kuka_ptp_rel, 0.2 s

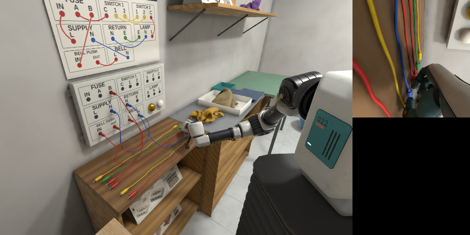R joints -12 42 91 -21 -80 38, 285 -626 808, -48 -60 -64, 76 -65 4, 9, tips 17 30 106, 18 65 108, 6 43 74, -10 40 66, -21 39 60. Torso joints 339. Base. Camera 423 307 1404, -4 -88 -47, -100 4 0

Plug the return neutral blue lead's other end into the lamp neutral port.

PTP_REL {A1 -1.18, A2 1.18, A3 0.04, A4 0.95, A5 0.50, A6 1.08}
GRIP(9.6)
